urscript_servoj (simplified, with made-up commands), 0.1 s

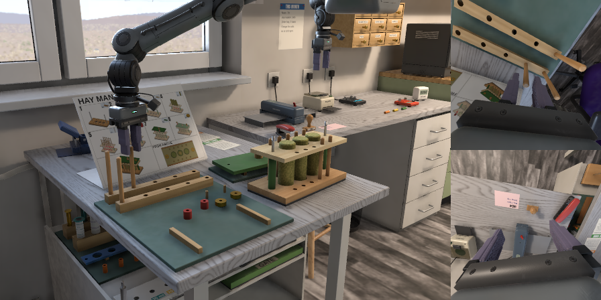R joints 64 73 -85 142 -83 -21 157, 254 -299 1042, 0 0 -100, 0 100 0, 94. L joints 60 54 -108 19 -55 32 67, 382 733 903, -1 0 -100, 2 100 0, 30. Torso joints 577. Base. Camera -471 1504 1253, 54 -78 -30, -82 -57 0
right: servoj([1.1114, 1.2796, -1.4831, 2.4840, -1.4541, -0.3584, 2.7484])
right: rq_move(0)
left: servoj([1.0446, 0.9450, -1.8875, 0.3247, -0.9661, 0.5535, 1.1607])
left: rq_move(174)
set_torso([0.577])
set_base([0.000, 0.000, 0.0000])

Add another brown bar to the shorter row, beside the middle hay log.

left: rq_move(252)
